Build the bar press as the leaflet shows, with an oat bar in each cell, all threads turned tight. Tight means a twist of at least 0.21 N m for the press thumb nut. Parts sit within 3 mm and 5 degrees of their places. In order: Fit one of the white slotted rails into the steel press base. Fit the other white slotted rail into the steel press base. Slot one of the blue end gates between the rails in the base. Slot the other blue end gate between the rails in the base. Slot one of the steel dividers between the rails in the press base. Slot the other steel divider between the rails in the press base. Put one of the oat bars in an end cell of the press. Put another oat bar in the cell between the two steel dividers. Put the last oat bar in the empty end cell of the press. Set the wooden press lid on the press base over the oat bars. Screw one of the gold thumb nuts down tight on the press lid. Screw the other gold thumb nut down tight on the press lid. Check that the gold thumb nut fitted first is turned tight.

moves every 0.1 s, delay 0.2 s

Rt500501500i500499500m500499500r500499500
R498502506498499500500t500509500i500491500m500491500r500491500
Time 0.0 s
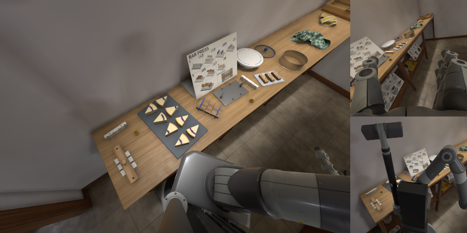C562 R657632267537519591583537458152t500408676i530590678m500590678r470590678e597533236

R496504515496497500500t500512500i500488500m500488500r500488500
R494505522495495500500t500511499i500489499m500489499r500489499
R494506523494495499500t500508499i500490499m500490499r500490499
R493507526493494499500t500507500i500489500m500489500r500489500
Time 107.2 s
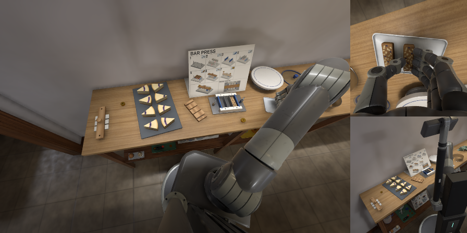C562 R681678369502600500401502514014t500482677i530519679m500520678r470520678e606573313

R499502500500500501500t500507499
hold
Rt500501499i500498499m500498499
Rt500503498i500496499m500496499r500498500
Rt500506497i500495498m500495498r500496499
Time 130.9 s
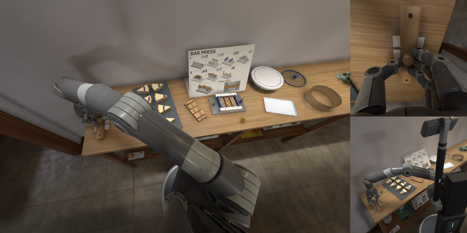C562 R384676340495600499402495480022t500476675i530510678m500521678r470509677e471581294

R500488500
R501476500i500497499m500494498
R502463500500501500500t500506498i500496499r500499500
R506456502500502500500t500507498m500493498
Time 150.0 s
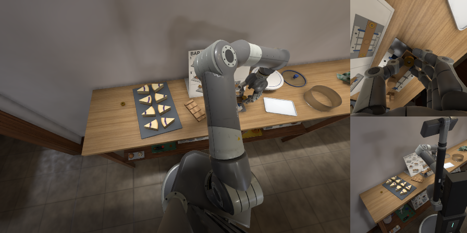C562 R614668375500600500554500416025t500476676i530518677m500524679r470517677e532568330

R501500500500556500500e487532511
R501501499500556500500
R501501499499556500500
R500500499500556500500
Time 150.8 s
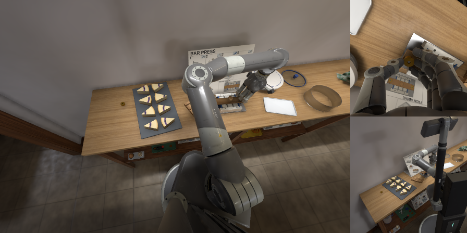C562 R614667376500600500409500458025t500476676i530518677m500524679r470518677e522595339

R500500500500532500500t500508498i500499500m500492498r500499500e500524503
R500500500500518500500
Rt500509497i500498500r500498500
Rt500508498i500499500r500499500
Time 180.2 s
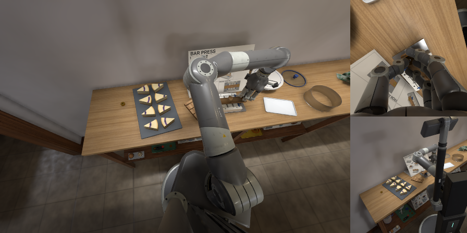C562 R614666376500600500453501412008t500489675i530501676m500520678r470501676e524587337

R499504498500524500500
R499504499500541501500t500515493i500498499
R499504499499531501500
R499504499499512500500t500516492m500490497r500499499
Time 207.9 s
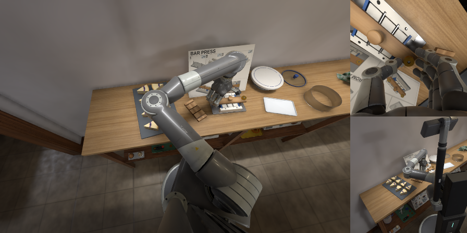C562 R567667370500600500436500423034t500471676i530525677m500528679r470524677e483607319

R500499500500445499500
R500499500500446500500
R501499500500446500500e509467494
R501500500501445500500
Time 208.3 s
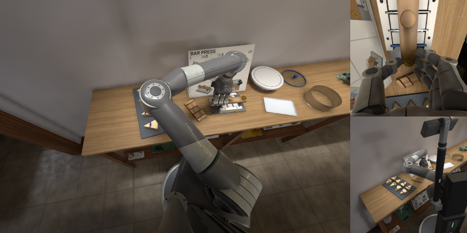C562 R567667370500600500515500401033t500471676i530526678m500527678r470527678e485591316

R500500500501446500500
R500499499500446499500
R500499499500445499500e516469492
R499499500500446500500
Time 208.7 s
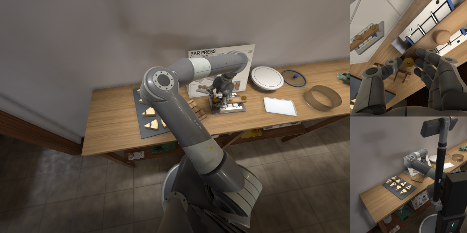C562 R567668370499600500583501445033t500471676i530526678m500527678r470527678e490575313

R500500500500446500500
R501499500500445500500e523471492
R500499500500446500500
R499500500500446500500
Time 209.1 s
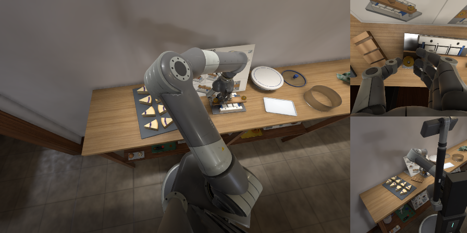C562 R567668370500600500597500525033t500471676i530526678m500527678r470527678e499560310

R500500500500446500500e526477493
R501499500500446500500
R500499500500446500500e526481493
R500499500500445500500
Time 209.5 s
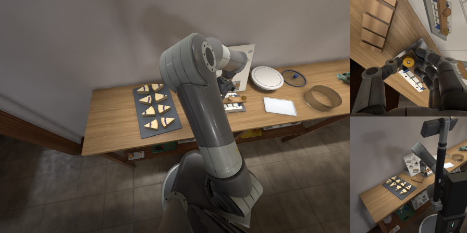C562 R567667370500600500546500589033t500471676i530526678m500527678r470527678e510549306

R500500499500445500500e524486494
R500500500500446500500
R500500500500446500500
R500499500500446500500e522490496
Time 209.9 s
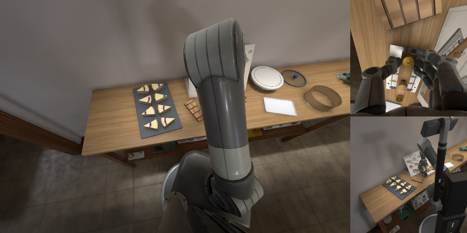C562 R567667370500600500464500593033t500471676i530526678m500527678r470527678e522541303

R500500500500446500500
R499500500500446500500
R501500500500446500500e518495496
R501499499500446500500
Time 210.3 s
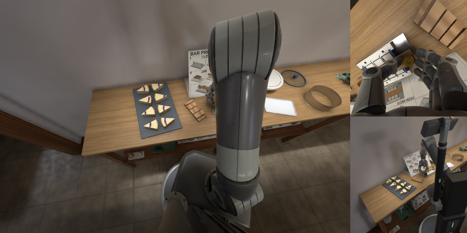C562 R567668370500600500407500536033t500471676i530526678m500527678r470527678e532537301

R499500500500447500500
R500500500500456500500
R501500500500468500500
R500499500500483500500e511498498
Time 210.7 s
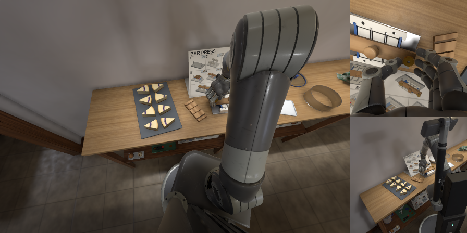C562 R567667370500600500410500456033t500471676i530526678m500527678r470527678e540534300

hold
hold
hold
Rt500505500i500496500m500496500r500496500
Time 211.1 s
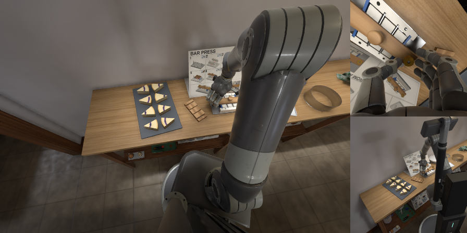C562 R567667370501600500428500431033t500471676i530526678m500527678r470527678e545534299

Ri500495500r500495500e504500500
Rt500505500m500495500r500495500
R500500500500503500500t500502499i500500499m500499500r500499500e505500500
R500500500500512500500t500505498i500499499m500497499r500499499
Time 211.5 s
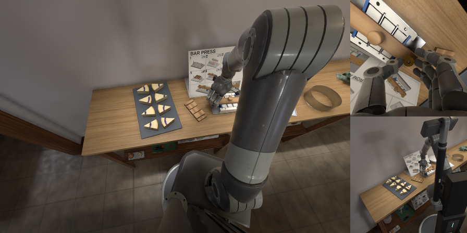C562 R567667370500600500428500431027t500474676i530523678m500525678r470523678e545533299

R500500500500524500500t500510496i500497498m500495498r500497498
R500500500500538500500t500511496i500496499m500494498r500496498
R500500500500549500500i500496499m500493498r500496499
R499500500500554500500t500509497m500492498e482503503
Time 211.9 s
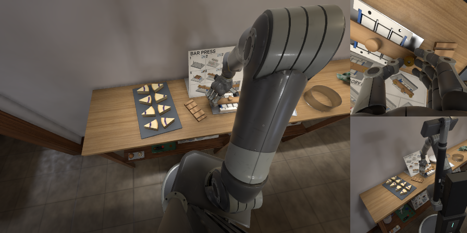C562 R567667370501600500412500453025t500476675i530521677m500525678r470521677e545534299

R499500500500555500500
R499500500500555500500i500499500m500491497
R499500500500555500500e481505503
R499500501500555500500
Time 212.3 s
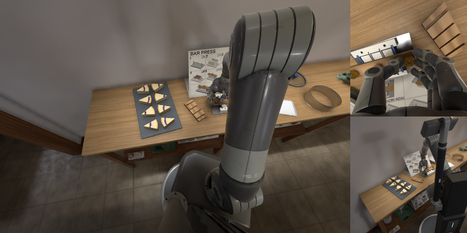C562 R567667370500600499405500532025t500477675i530518676m500525678r470517676e539535300

R499500501500554500500e478507504
R500500501500554500500m500491498
R500500501500555500500
R500500502500555500500e475511505
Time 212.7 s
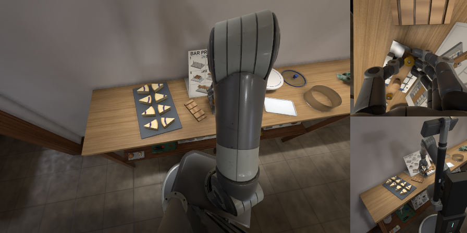C562 R567667370500600499461500592025t500477675i530517676m500525678r470517676e530538302

R500500501500554499500t500509497
R500500501500554499500i500499500
R501500501501555500500e473517506
R501500501501555500500r500499500
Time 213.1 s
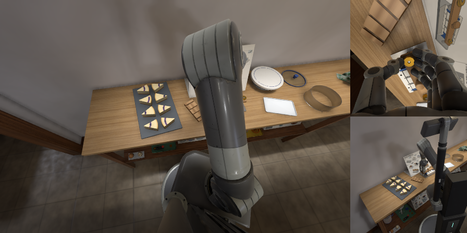C562 R567667370500600499542501591025t500477675i530517676m500525678r470517676e520542304

R501500501500554500500
R502500501500554500500e473525509
R502500500500555500500m500490497
R502500500500555499500t500510497
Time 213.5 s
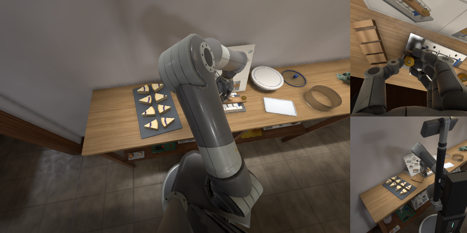C562 R567667370499600500596501530025t500477675i530517676m500525678r470517676e508550307

R502500500500555500500
R502500500500555500500e477534509
R502501499500555500500
R501501499499555500500
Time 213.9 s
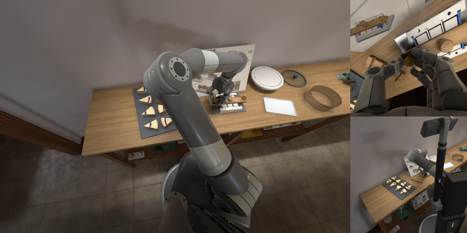C562 R567667370500600501586501448024t500477675i530517676m500525678r470516676e497562310

R501500499499554500500
R501501499500554500500t500508498
R501501499500555500500e487538508
R501500499500555500500
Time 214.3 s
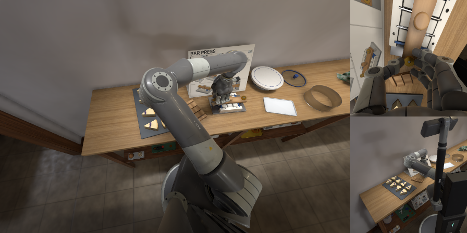C562 R567667370500600500519500402024t500478675i530517676m500525679r470516676e488577313

R501501499499554500500
R500501499500554501500t500507498i500500501
R500501499500555501500i500501501m500491497r500501501e496537506
R500500499500555501500t500506498
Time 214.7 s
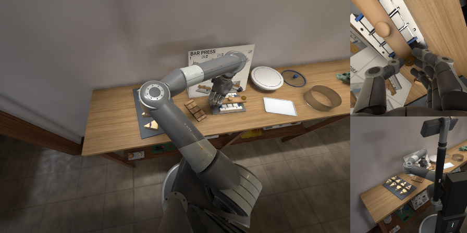C562 R567667370501600500440501420024t500477676i530517676m500525678r470516676e484594316

R500500500500553501500e502537507
R500501500500544501500t500505499i500501500m500493498r500501500e503537506
R500501500499532500500t500504499e506539506
R499501500499517501500i500501500
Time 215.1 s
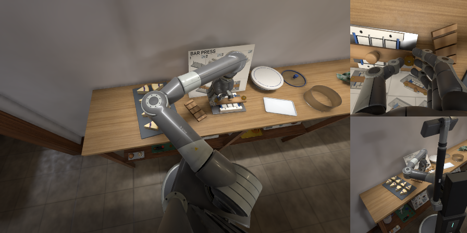C562 R567667370501600500401501489024t500477676i530517677m500525678r470517677e483610319

R500501500500505501500
R500500500
hold
Rt500504499m500495498
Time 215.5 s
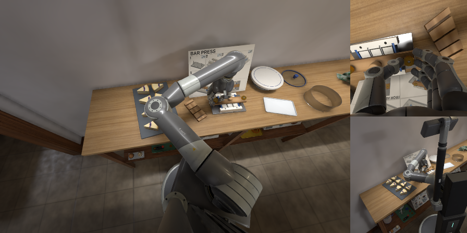C562 R567667370501600500401501512025t500476676i530518677m500524678r470518677e484620321

Rt500501500m500498500
R500501500500497500500t500499500i500501500m500501500r500501500
R500501500500487500500t500498500i500502500m500502500r500502500
R500500500500476500500t500496500i500504500m500503500r500504500
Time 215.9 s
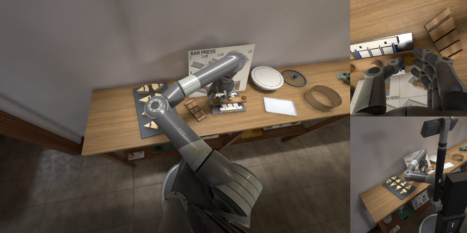C562 R567667370500600500401500511025t500476676i530518677m500525678r470518677e484620321

R500500500500462500500t500496500i500505500m500504500r500505500
R500499500500451500500t500496500m500502500r500505500
R500499500500446500500t500498500i500504501m500500499r500504501e499468496
R500500500500445500500i500503501m500499500r500503501
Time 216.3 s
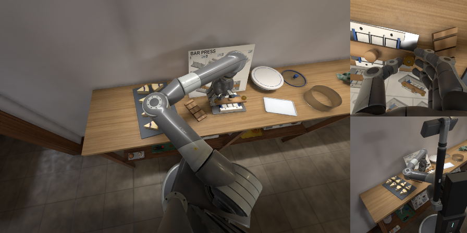C562 R567667370500600500403500475032t500473676i530522677m500528679r470521677e484614320

R500500500500446499500i500503501m500499500
R500499500500446499500r500502500
R500499499500446500500
R500499499500446500500r500501500e507466493
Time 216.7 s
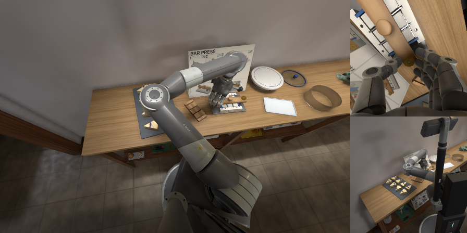C562 R567668370500600500454500411034t500471676i530525678m500528678r470525678e483599318

R500499500500446500500
R500500500500445500500
R500500500501445500500
R500499500501446500500e513468492
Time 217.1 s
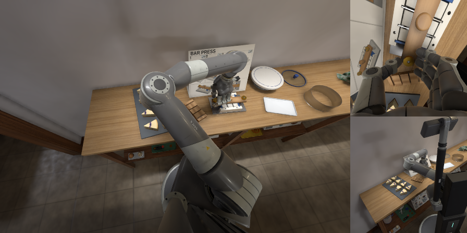C562 R567667370500600500544500410034t500471676i530526678m500527678r470527678e487582315

R500499500500446499500
R500500500500446499500
R501499500500446500500
R501499499500446500500e523471492
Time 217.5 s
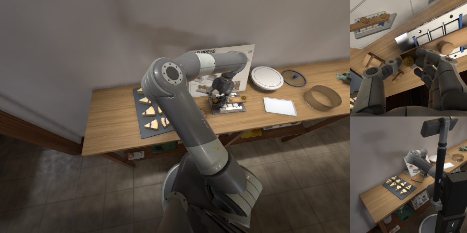C562 R567668370500600500596500474034t500471676i530526678m500527678r470527678e494568312

R500499500500446500500
R499500500500446500500
R500499500500446500500e526477493
R501499499500446500500
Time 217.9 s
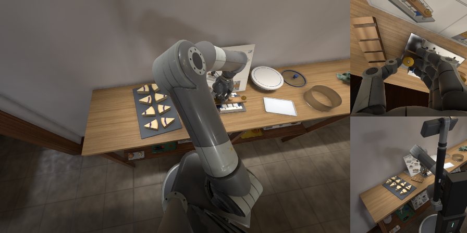C562 R567667370500600500584500554034t500471676i530526678m500527678r470527678e505554308

R500500500500446500500e526482493
R500500500500445500500
R500500500500445500500
R500499500500446500500e523488495
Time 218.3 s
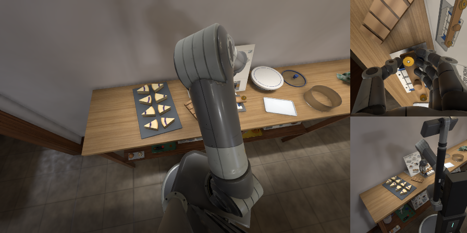C562 R567667370500600500517500599034t500471676i530526678m500527678r470527678e516544305

R500499500500446500500
R500500500500446500500
R501500500500446500500e520492496
R500500500500445500500
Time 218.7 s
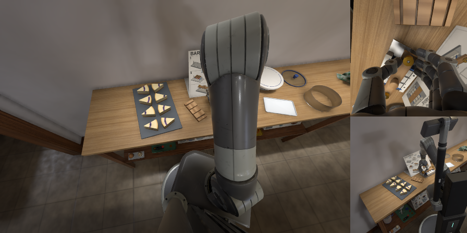C562 R567667370500600500438500578034t500471676i530526678m500527678r470527678e528539302

R499500500500445500500
R500500499500446500500e517495497
R501499500500446500500
R500500500500448500500
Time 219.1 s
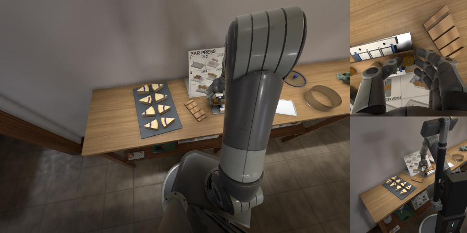C562 R567668370500600500400500506034t500471676i530526678m500527678r470527678e537535300

R500500500500456500500
R500500500500468500500
R500500500500483500500
R500500500
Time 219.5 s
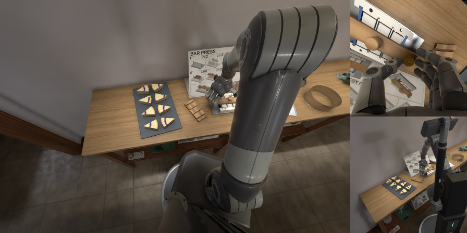C562 R567668370500600500421500438034t500471676i530526678m500527678r470527678e544534299

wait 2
Rt500506499i500495500m500494500r500496500
Re505500499
Rt500506500i500495500m500494500r500496501
R501499500500503500500t500501500i500500499m500499499r500501500
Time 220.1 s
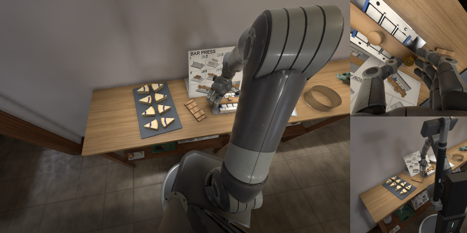C562 R567668370500600500428500431032t500471676i530526678m500526678r470526678e545534299

R500500500500512500500t500504498i500499499m500496498r500499499
R500500500500524500500t500508497i500497499m500494498r500497499
R500500500500538500500t500511496i500496499m500492498r500495499
R500500500500549500500
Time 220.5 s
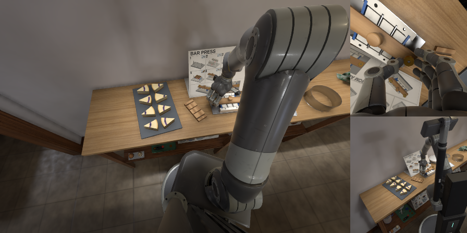C562 R567667370500600500422500437026t500475676i530522677m500524678r470524678e546533299

R499500500500554500500i500497499m500491497r500497499
R499500500500555500500t500509497m500490497
R499500500500555500500
R499500500500555500500i500498500r500499500e481505504
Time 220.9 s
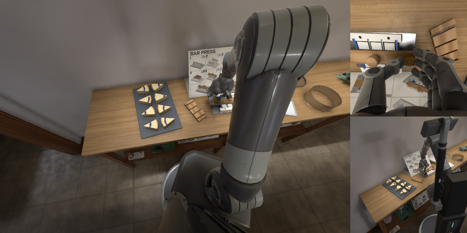C562 R567667370500600500400500502024t500478675i530518676m500524678r470519677e541534299

R499500501500555500500i500499500
R499500501500554500500
R500500501500554500500e479508505
R500500501500554500500
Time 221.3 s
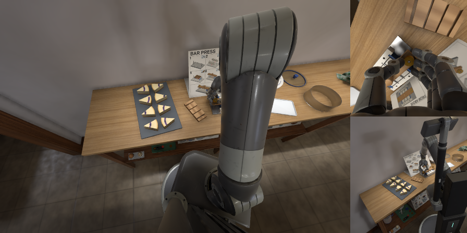C562 R567667370500600500435500576023t500478675i530516676m500524678r470518676e534536301

R500501501500555500500
R500501501501555500500e474513505
R500500501500554500500
R500501501500554499500
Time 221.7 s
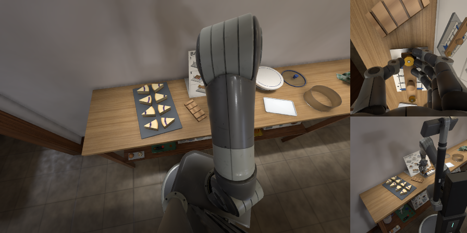C562 R567667370500600499502501600023t500478675i530516676m500524678r470518676e525540303

R501501501500555499500t500507498e472519507
R501501500500555500500t500504499i500502501m500493498r500502501
R501502501500555500500t500502500i500503501m500494499r500503501e472524508
R501501500500555500500
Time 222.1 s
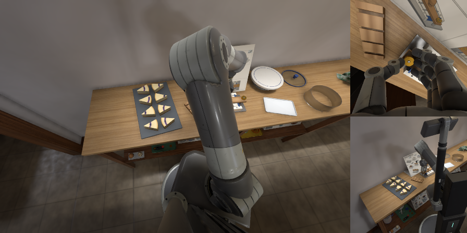C562 R567667370500600500582500557022t500478675i530516676m500523678r470518676e513547306

R501501500500554500500
R501502500500554500500e473531509
R501502499500555500500
R501502500500555499500
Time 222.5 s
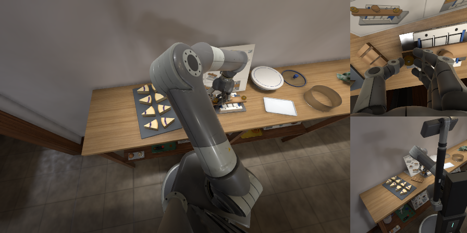C562 R567667370499600500597501477023t500477676i530519677m500523679r470520677e501557309

R501502500499554500500
R501502499500554500500
R500502500500555500500m500494498e483538508
R500502499500555500500
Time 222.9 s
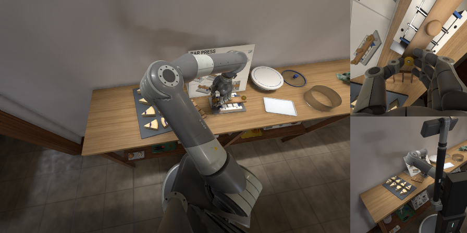C562 R567667371500600500549500413023t500477676i530519677m500523679r470520677e491572312

R501502500500555501500
R501502500499555501500
R501502500499555501500e495539509
R501502500500555500500
